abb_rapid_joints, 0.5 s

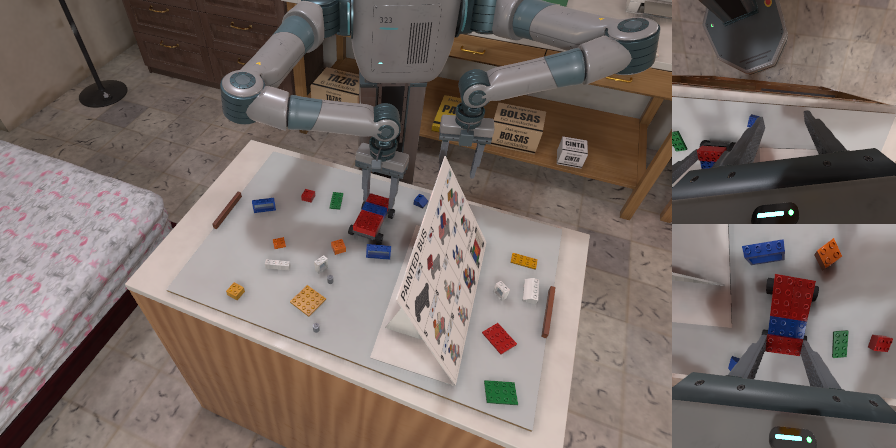R joints 89 28 -99 117 -96 82 112, 505 -81 926, 1 -1 -100, -39 -92 1, 62. L joints 105 35 -109 130 -88 74 -97, 452 134 981, 0 0 -100, 17 99 0, 73. Torso joints 735. Base. Camera 1431 -173 1876, -66 -2 -75, -1 100 -2
T_ROB_R: MoveAbsJ [89.0,27.9,-99.2,116.9,-95.8,82.3,112.2], vmax, fine, tool0;
T_ROB_R: g_MoveTo 62.4;
T_ROB_L: MoveAbsJ [104.7,34.7,-109.5,130.0,-88.0,74.0,-96.7], vmax, fine, tool0;
T_ROB_L: g_MoveTo 73.4;
Set_torso [734.6];
Set_base [0.0,0.0,0.0];

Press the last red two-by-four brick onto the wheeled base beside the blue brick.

T_ROB_R: MoveAbsJ [87.0,27.7,-100.1,115.8,-97.7,81.2,111.8], vmax, fine, tool0;
T_ROB_R: g_MoveTo 52.4;
T_ROB_L: MoveAbsJ [104.6,34.7,-109.5,129.6,-87.8,74.0,-97.1], vmax, fine, tool0;
Set_base [0.0,-0.1,0.0];
